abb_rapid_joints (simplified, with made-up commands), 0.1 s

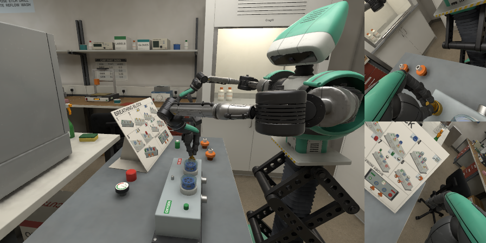R joints 98 74 -85 105 -107 65 -146, 544 -337 193, 0 0 -100, 100 0 0, 96, tips 15 -12 123, 21 106 124, 4 106 125, -13 107 122, -28 104 102. L joints 100 44 -101 83 134 -81 -88, 465 136 121, -5 -2 -100, 52 85 -5, 1, tips 16 -37 124, 24 -52 126, 7 -54 126, -10 -42 59, -22 -40 53. Torso joints 271. Base. Camera 433 799 438, 10 -95 -28, -99 -11 1
T_ROB_R: MoveAbsJ [98.3,74.3,-85.5,105.1,-107.3,65.3,-145.8], v10, fine, tool0;
T_ROB_R: g_MoveTo 96.0;
T_ROB_R: Set_thumb [15.0,-12.0,123.1];
T_ROB_R: Set_index [21.1,105.6,124.2];
T_ROB_R: Set_middle [4.0,106.3,125.3];
T_ROB_R: Set_ring [-12.5,106.7,121.6];
T_ROB_R: Set_little [-28.1,104.4,102.2];
T_ROB_L: MoveAbsJ [99.6,43.5,-101.1,82.5,134.3,-81.1,-88.5], v10, fine, tool0;
T_ROB_L: g_MoveTo 0.8;
T_ROB_L: Set_thumb [15.5,-37.1,124.4];
T_ROB_L: Set_index [24.2,-52.0,125.9];
T_ROB_L: Set_middle [6.8,-54.0,125.6];
T_ROB_L: Set_ring [-9.6,-41.6,58.5];
T_ROB_L: Set_little [-21.5,-40.3,53.4];
Set_torso [271.5];
Set_base [0.0,0.0,0.0];

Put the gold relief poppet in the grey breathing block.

T_ROB_R: Set_thumb [14.9,-12.0,123.1];
T_ROB_L: MoveAbsJ [98.9,43.5,-101.1,82.4,133.9,-80.6,-88.8], v40, fine, tool0;
T_ROB_L: g_MoveTo 0.6;
T_ROB_L: Set_thumb [16.2,-44.2,122.4];
T_ROB_L: Set_index [23.2,-48.7,124.7];
T_ROB_L: Set_middle [6.5,-50.1,123.8];
T_ROB_L: Set_ring [-9.7,-41.7,58.3];
T_ROB_L: Set_little [-21.3,-40.3,53.3];
Set_base [-0.1,0.1,0.0];
